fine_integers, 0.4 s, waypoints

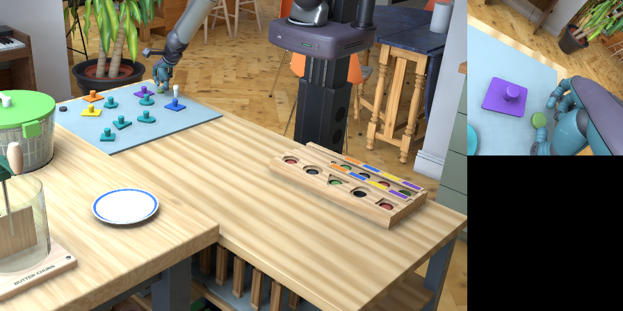R 390 -375 24, 0 0 -100, -25 -97 0, 18, tips 17 24 106, 17 70 108, 7 43 74, -10 40 66, -21 39 59. Base. Camera 1576 1157 751, -64 -62 -46, -71 70 4
38988,-37502,2407,-31154,4020,9,1811,1710,2365,10647,1702,7041,10803,662,4310,7394,-990,4021,6592,-2146,3900,5949,0,0,0

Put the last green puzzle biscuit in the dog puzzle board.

39043,-37399,355,-31179,4099,5,1448,1637,2237,10646,1730,6305,10803,664,4342,7353,-997,4013,6519,-2126,3893,5945,-6,-8,0
